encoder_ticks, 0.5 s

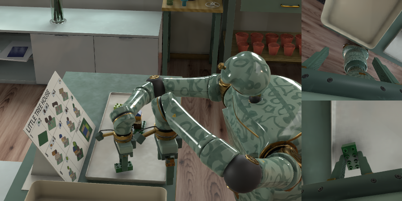R joints 93 35 -78 98 -140 118 16, 549 -159 829, 0 0 -100, 10 -100 0, 30. L joints 143 39 -99 106 162 -118 107, 463 164 1059, 0 0 -100, 0 -100 0, 110. Torso joints 190. Base. Camera 720 1307 2002, -16 -84 -52, -98 18 1
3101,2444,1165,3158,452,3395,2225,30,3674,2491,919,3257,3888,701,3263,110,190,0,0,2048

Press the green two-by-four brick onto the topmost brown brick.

3185,2581,1148,3210,524,3424,1919,20,3674,2491,919,3257,3888,701,3262,110,190,0,0,2048
